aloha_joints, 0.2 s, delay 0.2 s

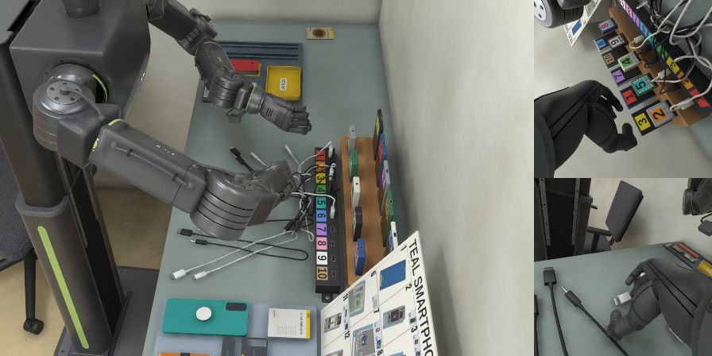R joints 77 22 -120 94 129 -49 -74, 303 -17 26, -31 -10 -95, -54 83 9, 30, tips 13 10 92, 13 68 93, 5 36 62, -8 34 55, -18 33 49. L joints 17 44 -57 133 -29 -66 -7, 469 145 164, 80 49 -34, -52 85 0, 13, tips 14 -22 90, 14 -57 91, 5 -36 62, -8 -34 56, -18 -33 50. Torso joints 791. Base. Camera 492 -991 1109, -7 70 -71, 99 11 0
[0.302, 0.776, -0.999, 2.321, -0.509, -1.149, -0.114, 0.16, 0.014, -0.022, 0.090, 0.014, -0.057, 0.091, 0.005, -0.036, 0.062, -0.008, -0.034, 0.056, -0.018, -0.033, 0.050, 1.339, 0.392, -2.102, 1.649, 2.257, -0.850, -1.286, 0.37, 0.013, 0.010, 0.092, 0.013, 0.068, 0.093, 0.005, 0.036, 0.062, -0.008, 0.034, 0.055, -0.018, 0.033, 0.049, 0.791, 0.000, 0.000, 0.000]

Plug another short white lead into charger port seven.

[0.302, 0.775, -1.000, 2.322, -0.509, -1.150, -0.115, 0.16, 0.014, -0.021, 0.090, 0.015, -0.058, 0.091, 0.005, -0.037, 0.062, -0.009, -0.034, 0.056, -0.017, -0.033, 0.050, 1.373, 0.186, -2.095, 1.533, 2.233, -1.002, -1.252, 0.25, 0.014, 0.016, 0.091, 0.014, 0.061, 0.092, 0.005, 0.036, 0.063, -0.008, 0.034, 0.056, -0.018, 0.033, 0.051, 0.791, 0.000, 0.000, 0.000]
